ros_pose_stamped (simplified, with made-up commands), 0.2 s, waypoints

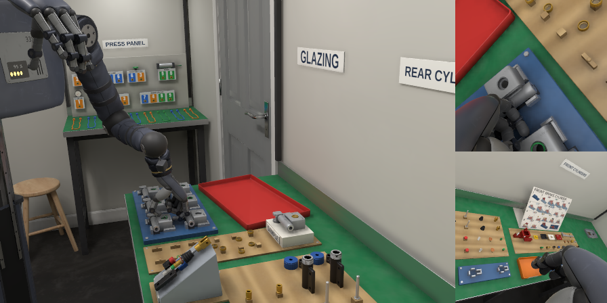R 461 -217 510, 0 0 -100, 100 0 0, 96, tips 15 -12 123, 21 106 124, 4 106 125, -13 107 122, -28 104 102. L 340 214 29, -32 -28 -91, -68 -60 42, 19, tips 17 -23 106, 17 -71 108, 6 -43 74, -10 -40 66, -21 -39 59. Base. Camera 1046 -774 566, -43 86 -27, 90 44 -3
right_pose: {position: {x: 0.4608, y: -0.2174, z: 0.5105}, orientation: {x: -0.708, y: -0.707, z: 0.000, w: 0.001}}
right_gripper: {position: 0.0960}
right_thumb: {thumb_x: 0.0149, thumb_y: -0.0120, thumb_z: 0.1231}
right_index: {index_x: 0.0211, index_y: 0.1056, index_z: 0.1242}
right_middle: {middle_x: 0.0039, middle_y: 0.1063, middle_z: 0.1253}
right_ring: {ring_x: -0.0125, ring_y: 0.1067, ring_z: 0.1216}
right_little: {little_x: -0.0281, little_y: 0.1044, little_z: 0.1022}
left_pose: {position: {x: 0.3404, y: 0.2136, z: 0.0289}, orientation: {x: 0.891, y: -0.399, z: -0.090, w: 0.197}}
left_gripper: {position: 0.0192}
left_thumb: {thumb_x: 0.0167, thumb_y: -0.0229, thumb_z: 0.1063}
left_index: {index_x: 0.0168, index_y: -0.0706, index_z: 0.1076}
left_middle: {middle_x: 0.0064, middle_y: -0.0435, middle_z: 0.0738}
left_ring: {ring_x: -0.0099, ring_y: -0.0401, ring_z: 0.0656}
left_little: {little_x: -0.0213, little_y: -0.0389, little_z: 0.0594}
base: {forward: 0.0000, left: 0.0000, turn_left: 0.000}

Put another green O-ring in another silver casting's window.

right_pose: {position: {x: 0.4605, y: -0.2173, z: 0.5108}, orientation: {x: -0.708, y: -0.707, z: 0.000, w: 0.000}}
left_pose: {position: {x: 0.3377, y: 0.2148, z: 0.0320}, orientation: {x: 0.903, y: -0.405, z: -0.060, w: 0.133}}
left_gripper: {position: 0.0193}
left_thumb: {thumb_x: 0.0166, thumb_y: -0.0228, thumb_z: 0.1063}
left_index: {index_x: 0.0165, index_y: -0.0708, index_z: 0.1076}
left_middle: {middle_x: 0.0064, middle_y: -0.0435, middle_z: 0.0732}
left_little: {little_x: -0.0211, little_y: -0.0389, little_z: 0.0595}
base: {forward: 0.0001, left: 0.0000, turn_left: 0.000}
